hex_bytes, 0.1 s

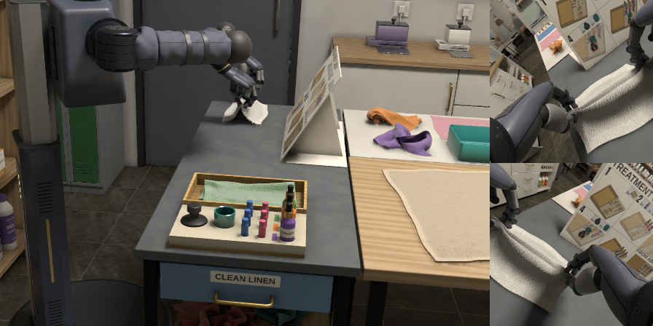R 13 621 2051, 1 99 11, 100 0 -5, 4, tips 16 40 123, 23 58 125, 6 60 124, -10 43 56, -22 42 51. L 43 620 2233, -1 100 -10, -97 1 23, 4, tips 16 -41 122, 23 -60 125, 7 -59 124, -11 -43 56, -22 -42 51. Base. Camera 689, 1 38 93, 100 -4 0

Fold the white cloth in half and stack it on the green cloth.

80B80077D800800800FFD8008008008008008008008008008008008008008008008037FC77E800800800FFF800800800800800800800800800800800800800800800800800800
